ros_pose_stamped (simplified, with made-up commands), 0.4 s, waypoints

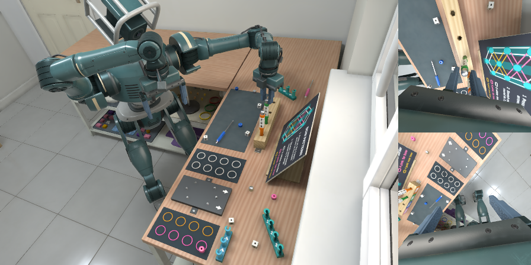R 416 -17 1100, 0 0 -100, 0 -100 0, 110. L 409 383 938, -1 1 -100, 98 18 0, 25. Base. Camera 1105 -186 1638, -68 25 -69, 46 88 -13
right_pose: {position: {x: 0.4161, y: -0.0172, z: 1.0999}, orientation: {x: 1.000, y: 0.000, z: 0.000, w: 0.000}}
right_gripper: {position: 0.1100}
left_pose: {position: {x: 0.4088, y: 0.3826, z: 0.9376}, orientation: {x: -0.639, y: -0.769, z: 0.000, w: 0.004}}
left_gripper: {position: 0.0252}
base: {forward: 0.0000, left: 0.0000, turn_left: 0.000}

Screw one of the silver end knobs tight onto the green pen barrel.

right_pose: {position: {x: 0.4161, y: -0.0173, z: 1.1000}, orientation: {x: 1.000, y: 0.000, z: 0.000, w: 0.000}}
left_pose: {position: {x: 0.4089, y: 0.3821, z: 0.9375}, orientation: {x: -0.393, y: -0.920, z: 0.001, w: 0.004}}
base: {forward: 0.0000, left: -0.0001, turn_left: 0.000}
